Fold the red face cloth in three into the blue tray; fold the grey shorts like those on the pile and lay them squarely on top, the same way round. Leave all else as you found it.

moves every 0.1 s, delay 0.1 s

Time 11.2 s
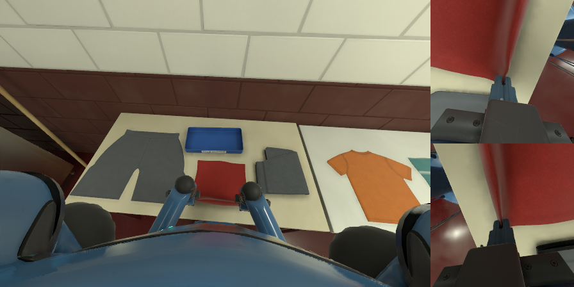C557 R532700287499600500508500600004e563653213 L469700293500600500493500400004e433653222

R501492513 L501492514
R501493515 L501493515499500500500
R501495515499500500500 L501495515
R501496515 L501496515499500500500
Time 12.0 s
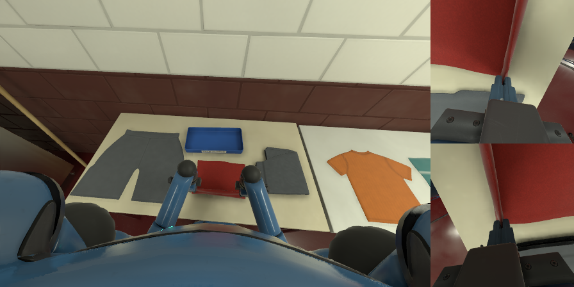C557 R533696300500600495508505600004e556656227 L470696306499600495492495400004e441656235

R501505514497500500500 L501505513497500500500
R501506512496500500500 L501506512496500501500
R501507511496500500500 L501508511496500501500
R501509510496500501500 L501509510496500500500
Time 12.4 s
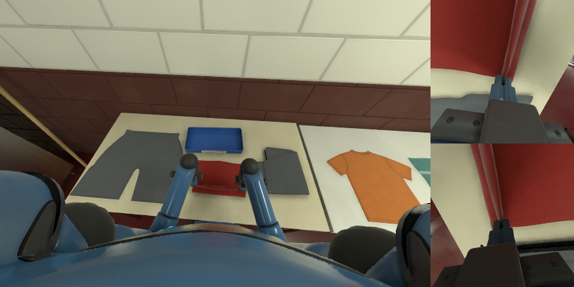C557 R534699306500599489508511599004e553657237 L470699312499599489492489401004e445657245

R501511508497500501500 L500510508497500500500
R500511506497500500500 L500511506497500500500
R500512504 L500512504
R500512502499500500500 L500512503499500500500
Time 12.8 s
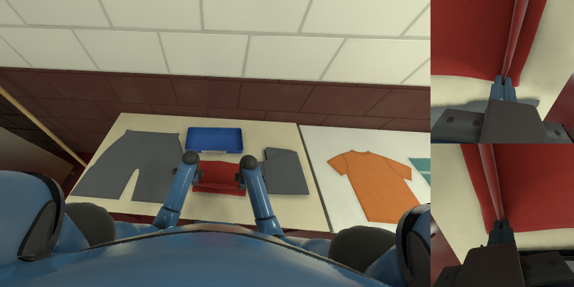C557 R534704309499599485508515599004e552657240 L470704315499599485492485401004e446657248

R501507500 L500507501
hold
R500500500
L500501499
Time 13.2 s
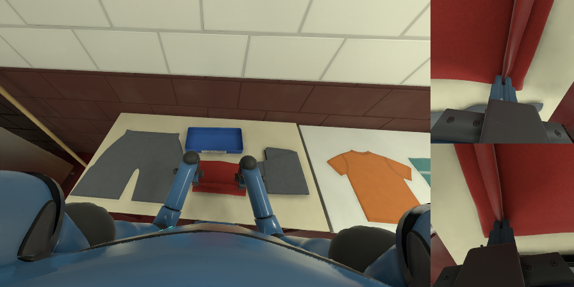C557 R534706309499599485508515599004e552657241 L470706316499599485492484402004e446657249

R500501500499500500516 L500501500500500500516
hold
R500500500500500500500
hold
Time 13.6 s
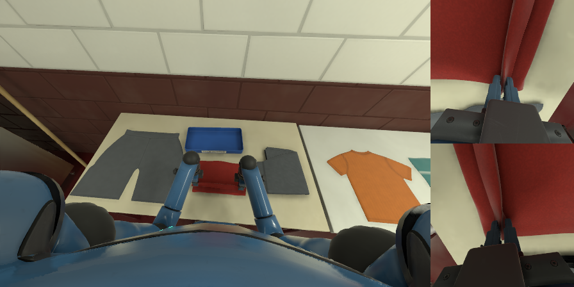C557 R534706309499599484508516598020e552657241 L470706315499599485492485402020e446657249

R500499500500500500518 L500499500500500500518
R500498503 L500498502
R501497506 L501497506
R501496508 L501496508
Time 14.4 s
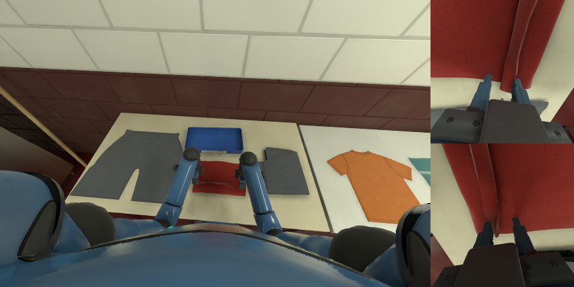C557 R534704315499599488508512599038e551657244 L471704321499599487492487401038e447657252

R501488520508500500500 L502488520508500499500
R503491524506500499500 L503491524506500500500
R504496528 L504496527503500500500
R505498529501500500500 L504499529
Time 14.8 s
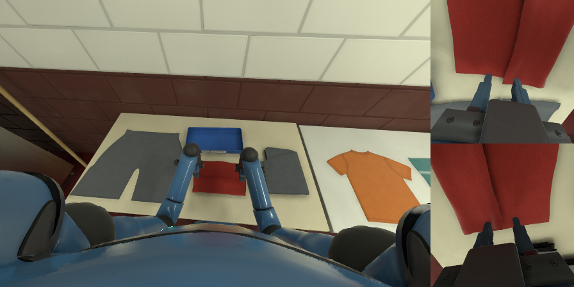C557 R536700326500600498508502600038e550656251 L472700332500600498492498400038e449656259

R505498530501500500500 L504499529501500500500
R505498530502500500500 L505498528502500500500
R504498526 L505497526502500500500
R503499515 L503498516
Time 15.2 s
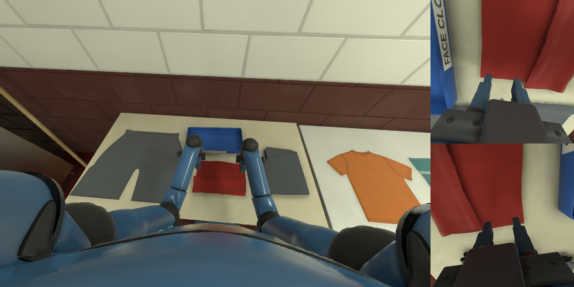C557 R538699339500600499508501600038e549654261 L474699344500600499492499400038e452654269

R501499505
hold
hold
hold
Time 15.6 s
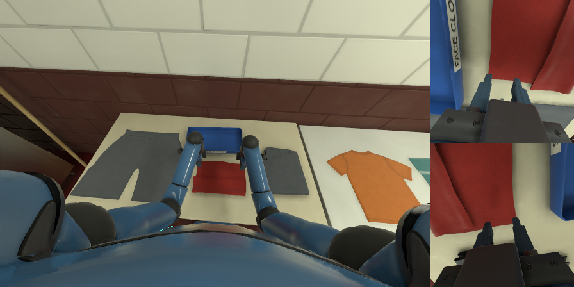C557 R538699340500600500508500600038e549653262 L474699346500600499492499400038e452653270

hold
R500505501 L500505501
R501511502 L500510502
R501514502 L501514502
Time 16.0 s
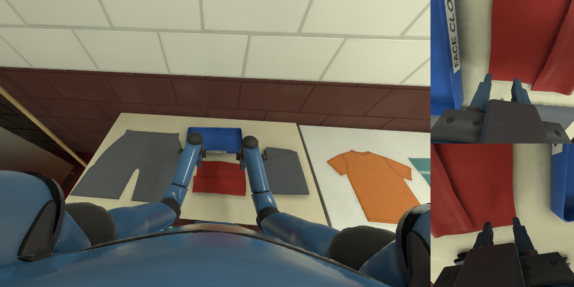C557 R538701340500600500508500600038e549653262 L474701346500600499492499400038e452653270

R501515502 L501515502
R501514502 L501514501
R501512502 L501512501
R501509501 L501509501
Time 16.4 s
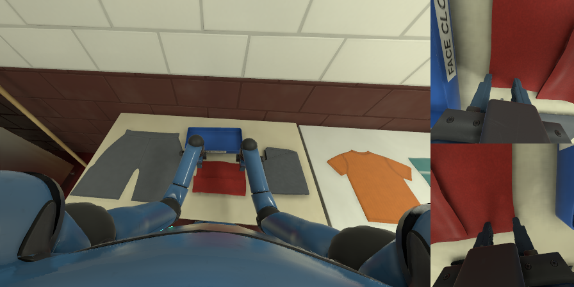C557 R538707341500600500508500600038e549653263 L475707347500600499492499400038e452653270

R500506500 L500506500
R500505500 L500505500
R500504500 L500505500
hold
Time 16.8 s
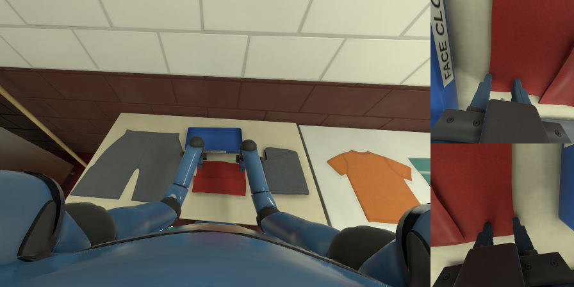C557 R539709342500600500508500600038e549653263 L475709347500600500492500400038e452653271

R500503500
R500503500500500500495 L500504500500500500494
hold
hold
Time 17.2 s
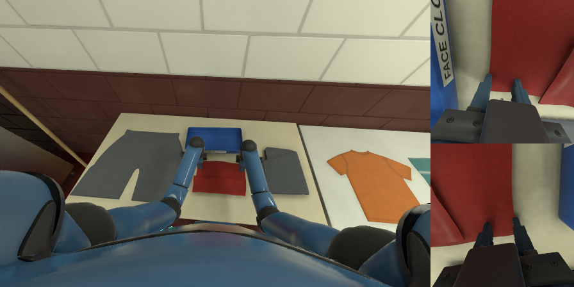C557 R539709342500600500508500600038e549653263 L475709348500600500492500400038e452653271

hold
hold
hold
R500503500500500500494 L500504500500500500495
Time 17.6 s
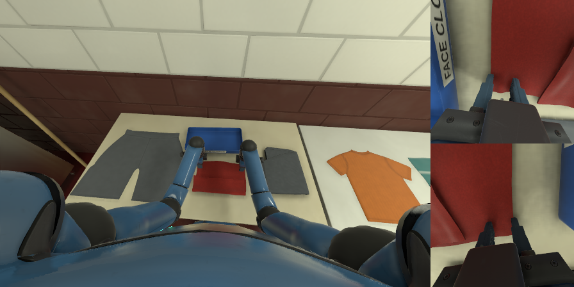C557 R539709342500600500508500600033e549653263 L475709348500600500492500400033e452653271

hold
hold
R500503500499500500495 L500504500499500500495
hold
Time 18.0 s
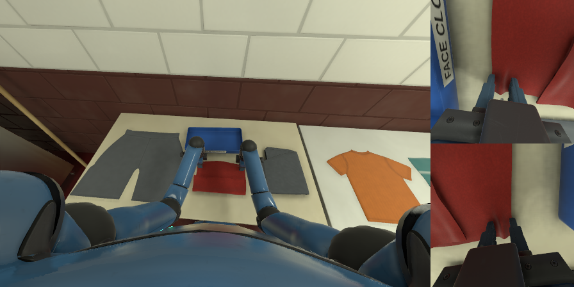C557 R539709342500600500508500600022e549653263 L475709348500600500492500400023e452653271

R500503500500500500500
R500503500500500500495 L499503500500500500494
hold
L500504499
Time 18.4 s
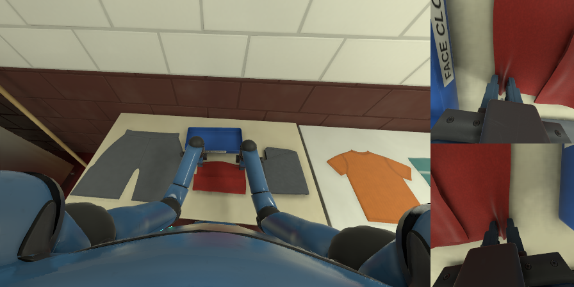C557 R538709342500600500508500600018e549653263 L475709348500600500492500400017e452653271

R500503500500500500495 L500504499500500500495
hold
hold
R500503500500500500493 L499504500499500500494
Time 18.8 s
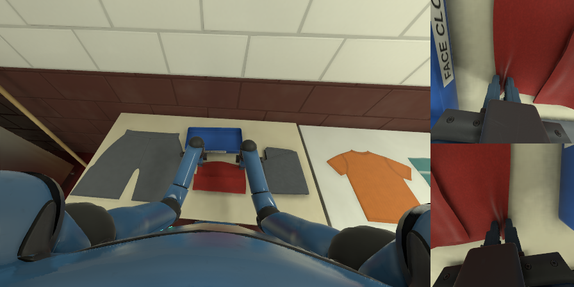C557 R538709342500600500508500600013e549653263 L475709348500600500492500400013e452653271

R500503500500500500493 L499504500499500500494
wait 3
R500503500499500500490 L499504500500500500490
hold
hold
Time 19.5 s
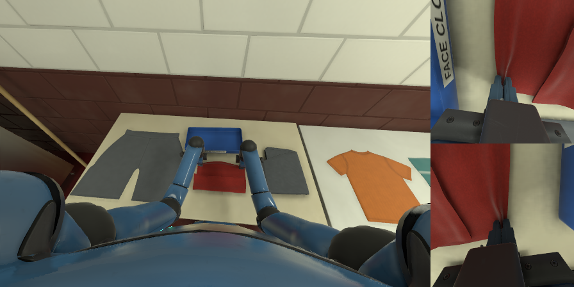C557 R538709342500600500508500600005e549653263 L475709348501600500492500400006e452653271

hold
hold
hold
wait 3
R500496499500500500500 L499496498
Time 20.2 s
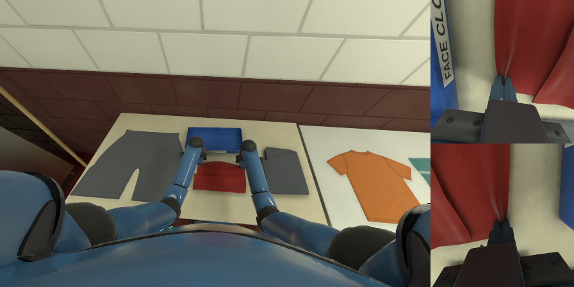C557 R538709342500600500508500600004e549653263 L475709348501600500492500400004e452653271

R500489498 L499489497
R500485496501500500500 L500486496501500500500
R499485494502500500500 L500485494
R499486492502500500500 L499486491502500500500
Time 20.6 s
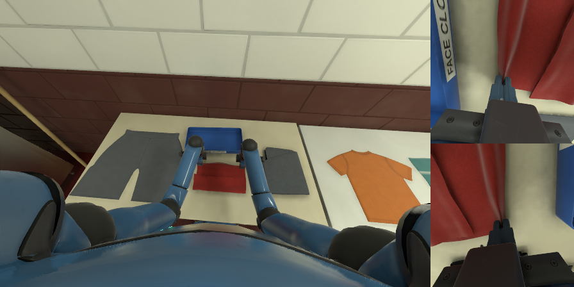C557 R538705340500600501508499600004e549654261 L475705346501600501492501400004e452654269

R500487490502500499500 L499487490503500500500
R499489489503500499500 L499489489503500500500
R499490488503500500500 L499490487503500500500
R499491487503500500500 L499491486503500500500
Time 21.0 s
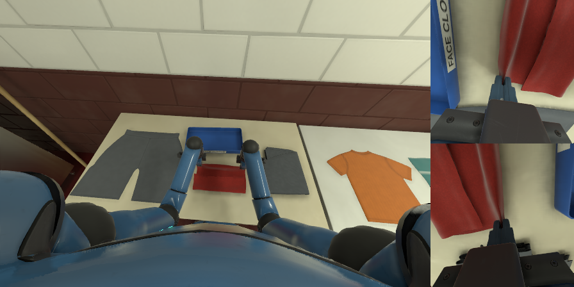C557 R538699336501600505508495600004e550655255 L474699341501600505492505400004e450655262

R499492485504500500500 L499492485503500500500
R499494485504500500500 L498494485504500500500
R499496485504500499500 L498496484504500500500
R498497484504500499500 L499498483504500500500
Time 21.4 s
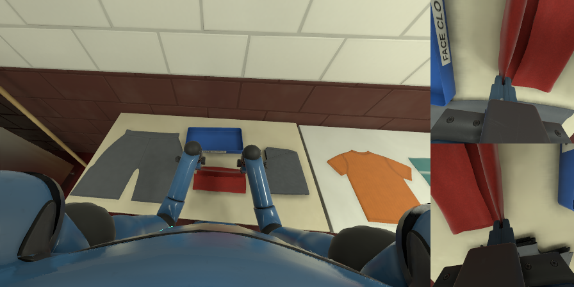C557 R538696330500599510508490599004e551656248 L474696335501600510492510401004e449656256

R498499484504500500500 L499499484504500499500
R499501485504500500500 L499501484504500499500
R499503486504500500500 L499502485504500500500
R499504486504500500500 L499504486504500500500
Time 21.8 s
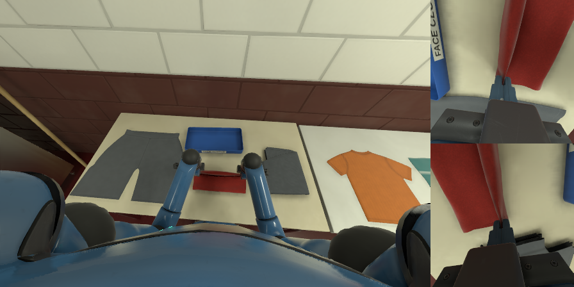C557 R537696323501599517508483598004e553657236 L473696327502599516492516402004e445657244

R499506487504500500500 L499506487504500500500
R499508489503499500500 L499508488504500500500
R499509490503499500500 L499509490503500499500
R499510492503500500500 L499510492502500499500
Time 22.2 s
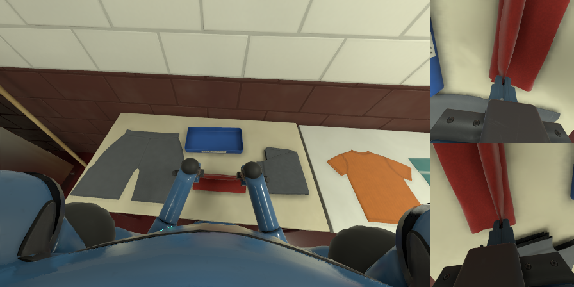C557 R536698318501598521507479597004e555657230 L473698323501598521492521403004e442657238

R500511494 L499511493502500500500
R500512496501500499500 L500512495
R500512498 L500512497501500500500
R500508498501500500500
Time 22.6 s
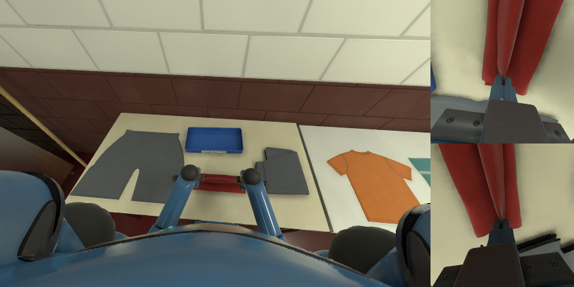C557 R536703315502597524507476597004e556656225 L473703320502597524492524403004e440656233

L500502500
hold
hold
R500500500500500500516 L500500500500500500516
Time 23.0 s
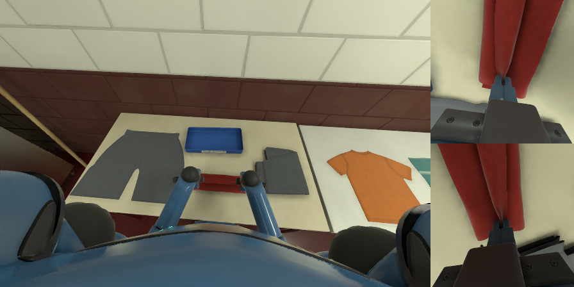C557 R536705315502597524507475597004e556656224 L473705319502597524492524403004e439656232

hold
hold
hold
hold
hold
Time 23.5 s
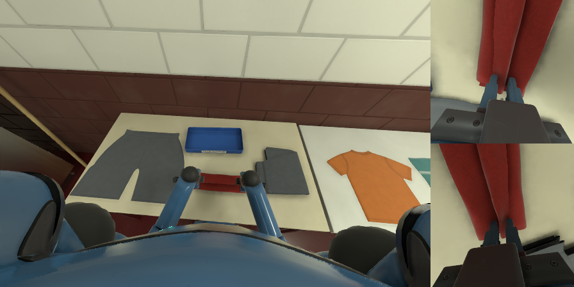C557 R536705315502597524507476597020e556656224 L473705319502597524492524403020e439656232

R500499500500500500518 L500500500500500500518
R500498498 L499498497
R499497495 L499497494
R499496492 L500496492
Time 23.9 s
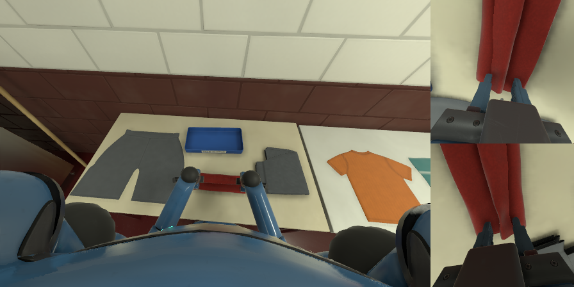C557 R536705314502597524507476597038e557656223 L472705318502597524492524403038e439656232

R499495490499500500500 L499495490499500500500
R499494487494500500500 L499494488495500500500
R499493484489500501500 L499493485490500501500
R499491482487500501500 L499490482487500501500
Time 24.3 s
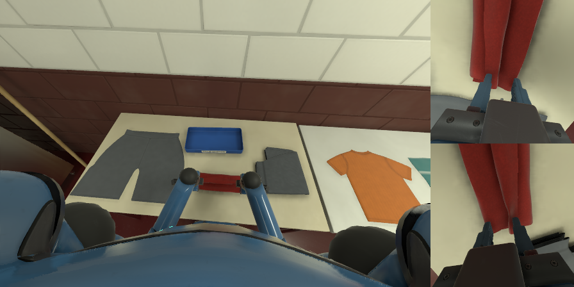C557 R536702308501599516508484598038e557656223 L472702313501599517492517402038e438656231

R499489483488501501500 L499489482488498501500
R498492491493508501500 L499493490492492500500
R498497499497515501503 L501497499496485500503
R499499503499518501500 L502499504499482500500
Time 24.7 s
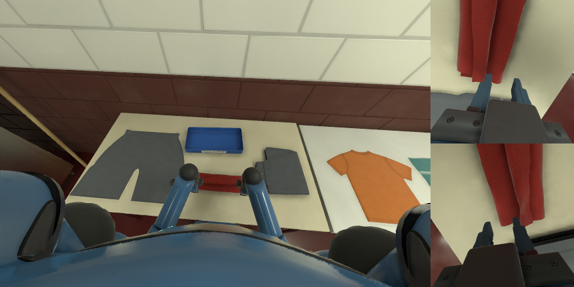C557 R535699304501600505516495599038e556656225 L472699308501600505501505400038e439656233

R499499505499519500500 L502499505500481500500
R498500505499519500500 L501499505499481499500
R498500505500519501500 L501500505499482499500
R499499505500518501500 L502500505499482500500
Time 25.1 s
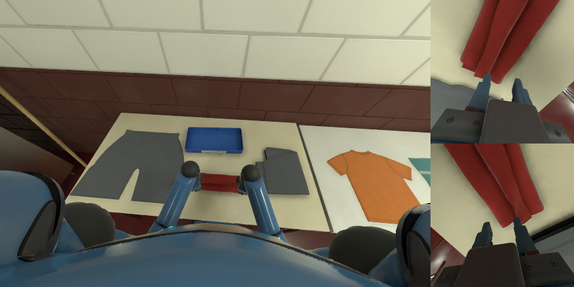C557 R534699305501600504543496590041e555656228 L472698310500600504529503404041e441656236

R499499505499518501500 L502499504500481500500
R499499504499519500500 L502499504500481500503
R499499504500519500503 L502499504499482500500
R498499505500518501500 L502499505499482499500
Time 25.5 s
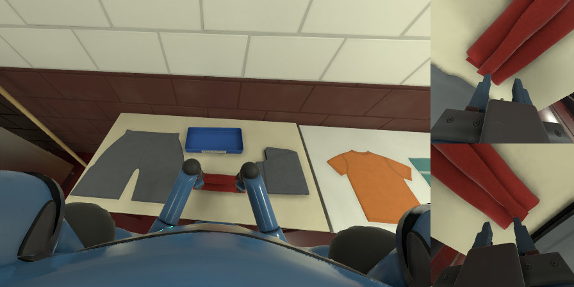C557 R534698308502600503570497572041e554657231 L473698312499600502558503418042e442657239

R498499505500518501505 L501499505500482499504
R498499505500519500500 L501499505500482500500
R498500504499519500500 L502499504499481500500
R499500504499518501500 L502500504499481499500
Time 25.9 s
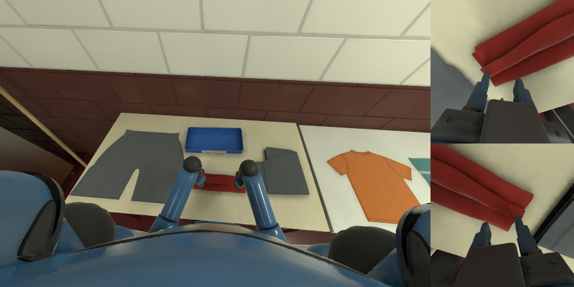C557 R533698310502600502587498549046e554657234 L474698314499600502578502438046e443657242

R499499505500518501500 L502500504500482499500
R498499505500518501500 L502499505500482500500
R498499504499518500503 L502499505499482500503
R499499504499519500500 L501499504499481500500
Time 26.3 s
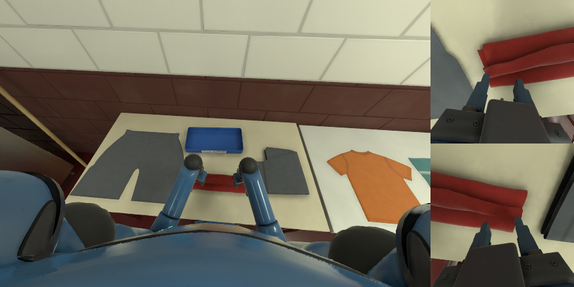C557 R532698312501600501596499527046e553657236 L475698316499600501591501459046e444657244

R499499505500519501504 L501499504500481500504
R498499505500518501500 L502499505500482499500
R498500504500517500500 L502499505500483499500
R499500502500510500500 L501500503500489500500
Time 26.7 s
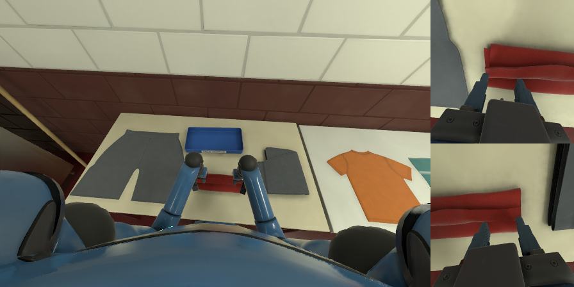C557 R532698314500600500600500498050e552657239 L476698318500600500599500486050e445657246

R500500501500503500500
R500499500
hold
hold
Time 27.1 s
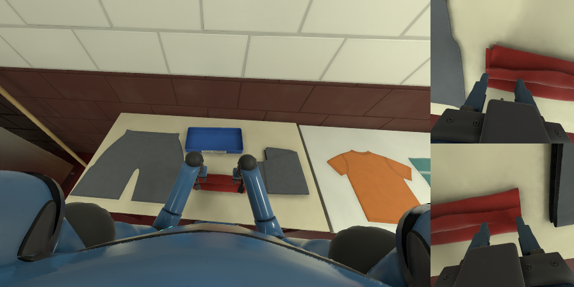C557 R532698314500600500600500492050e552657239 L476698319500600500600500492050e446657247

hold
R498501505503500500506 L503500505502500499506
R495502511506500500515 L506501510506500499515
R493502515508500500500 L509502514508500500500
R493502518510500499524 L510503516510500500524
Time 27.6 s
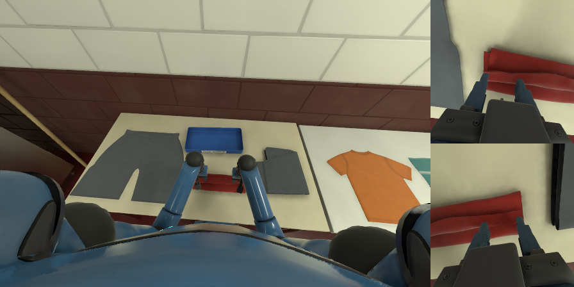C557 R531698317500600504600500492050e552657239 L477698321501600504600500492050e446657247

R493502519510500499500 L511503517511500499500
R492502518510500499510 L510502517510500499508
R493502516509500500500 L509501515509500499500
R495502512508500500500 L507501511507500499500
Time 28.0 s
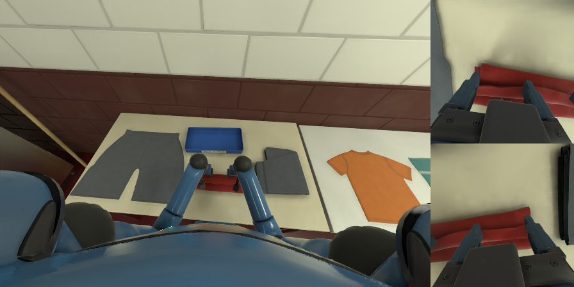C557 R527699325502598520600500492079e552657240 L482699329501598520600500493081e446657247

R497501507 L504501506504500499500
hold
R500499500
hold
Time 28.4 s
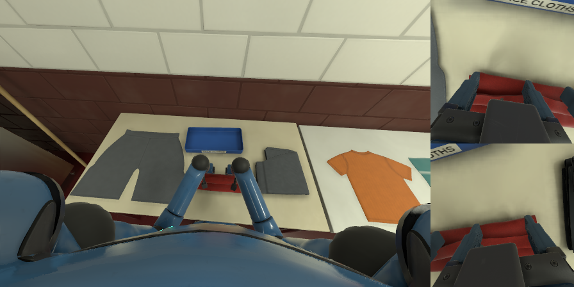C557 R526700328502597526600500492079e552657239 L483700331502597525600500493081e446657247

hold
hold
R500505500 L500505500
R500510500 L500510499
R500511498 L500511497
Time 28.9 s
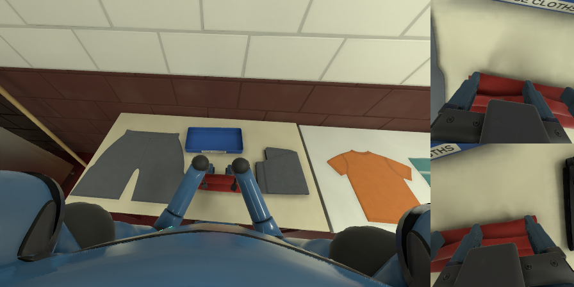C557 R526702328502597526600500492079e552657239 L483702331502597525600500493081e445657246

R500509496 L500509496
R499506492498500500500 L499506493498500500500
R499504489496500500500 L499503490496500501500
R499502488495500500500 L499502488495500501500
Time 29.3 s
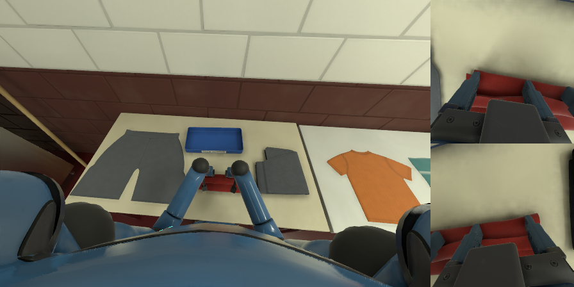C557 R526705326502597524600500492079e553657238 L483705329502597523600500493081e445657245

R499501487494500501500 L499501487494500500500
R499501487493500501500 L499500487493500500500
R499501486493500500500 L499500486493500501500
R499500486493500500500 L499501486493500501500
